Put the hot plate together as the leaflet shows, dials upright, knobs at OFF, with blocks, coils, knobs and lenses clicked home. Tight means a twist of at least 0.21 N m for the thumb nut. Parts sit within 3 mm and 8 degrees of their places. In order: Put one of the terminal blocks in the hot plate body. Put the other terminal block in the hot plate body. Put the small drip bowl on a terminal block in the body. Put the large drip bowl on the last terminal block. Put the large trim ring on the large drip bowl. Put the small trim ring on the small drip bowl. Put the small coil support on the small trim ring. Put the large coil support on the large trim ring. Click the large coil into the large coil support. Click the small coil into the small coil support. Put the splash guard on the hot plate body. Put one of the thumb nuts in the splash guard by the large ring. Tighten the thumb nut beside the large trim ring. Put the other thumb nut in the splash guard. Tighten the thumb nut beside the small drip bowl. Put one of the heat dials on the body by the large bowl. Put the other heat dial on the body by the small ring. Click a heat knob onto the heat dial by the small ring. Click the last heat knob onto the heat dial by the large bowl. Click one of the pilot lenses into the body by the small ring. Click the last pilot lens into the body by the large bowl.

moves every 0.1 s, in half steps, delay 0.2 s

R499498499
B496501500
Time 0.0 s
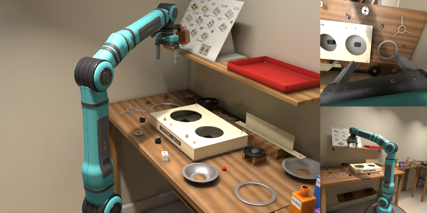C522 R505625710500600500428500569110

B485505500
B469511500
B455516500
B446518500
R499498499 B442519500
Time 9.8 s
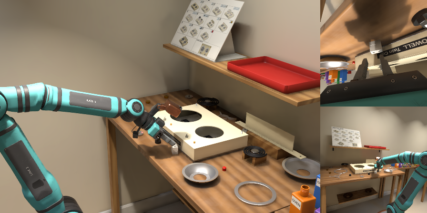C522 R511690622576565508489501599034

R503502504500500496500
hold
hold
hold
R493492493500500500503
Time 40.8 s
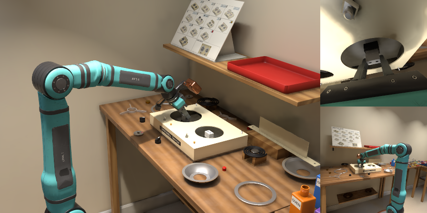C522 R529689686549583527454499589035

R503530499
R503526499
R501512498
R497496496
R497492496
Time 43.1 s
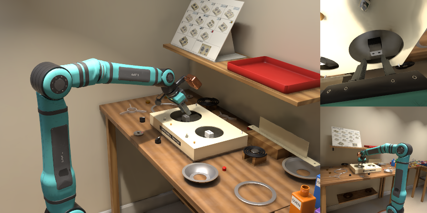C522 R528681682549584523452504588041

R475492347464478490500
R476498345463478491491
R476500345462478491500
R477504343464480491500
R475508345463480491500
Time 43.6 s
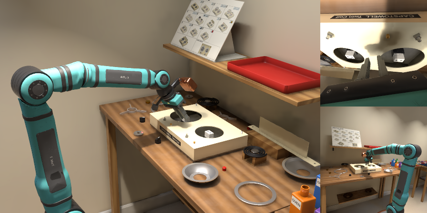C522 R524678652553584511441527576021

R477512346462480492500
R476516345463480493500
R477522347463480494500
R477528346463480496500
R478532348462480496500
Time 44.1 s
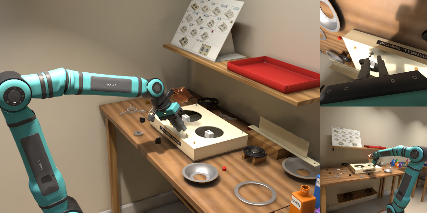C522 R520681623557582499434546559021

R479534349462480497500
R482538352462482498500
R487542358464484499500
R493546367467486498500
R501544395475488499500
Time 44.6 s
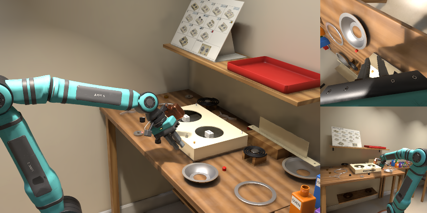C522 R517686598560579489429559539021

R507538425482492499500
R510526458
R507514478
hold
hold
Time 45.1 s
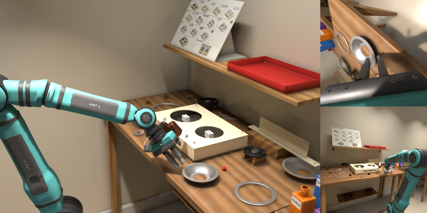C522 R517694579561577481427564524021

hold
hold
R510512497
R522526495
R529536493
R529538493
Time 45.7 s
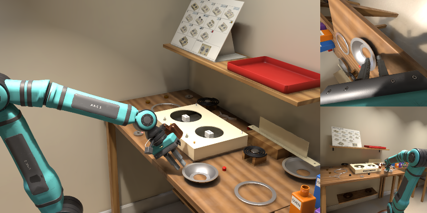C522 R518696578561576480427564523021

R521526493
hold
hold
R499500498500500500479
hold
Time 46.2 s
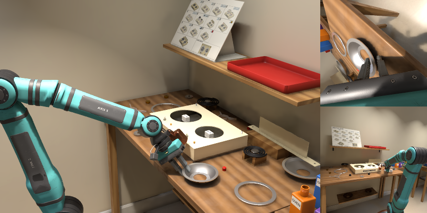C522 R522701577561577480427564523021

hold
hold
hold
hold
R499476498
R500452500
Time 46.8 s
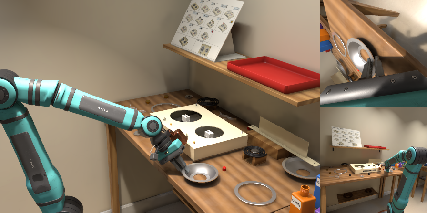C522 R522701577562576480427565523009

R502428506
R504418520
R513416548
R523418579503500501500
R530424608
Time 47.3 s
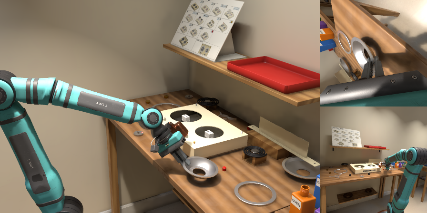C522 R523690579561577480427564523008

R534432626503500503500
R536444636501500504500
R534452643501500504500
R535464646501500504500
R534472649504500505500
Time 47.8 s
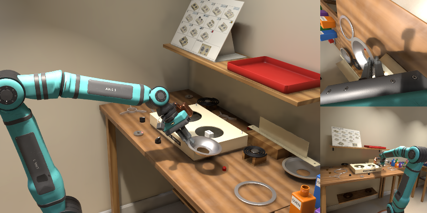C522 R529679599559578481426562524008

R532480650
R532488649504498505500
R529498646502498506500
R527510634
R521522603501500504500
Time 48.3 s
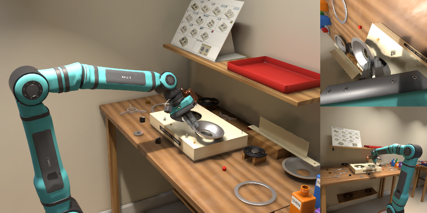C522 R535675627557580482424560525008

R513530567
R505524536
hold
hold
hold
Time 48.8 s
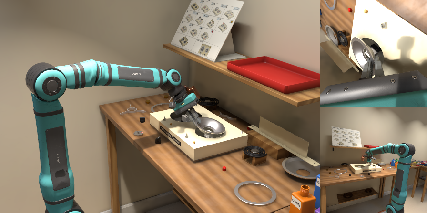C522 R539679643555582482422558525008

hold
R497510499
R497520499
R497528499
R497532499501500504510
R497522499501500504500
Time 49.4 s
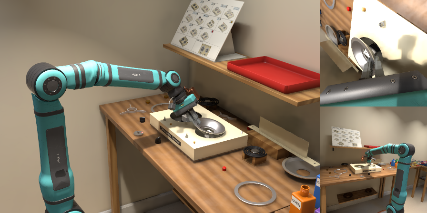C522 R539680644556581482423559525008

R494506500
R488496502
R483496506
R477496507
R475498506
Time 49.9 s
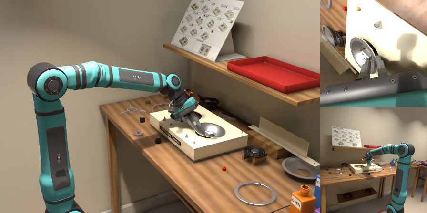C522 R538684644555582482422558525018

R478496505
hold
hold
hold
hold
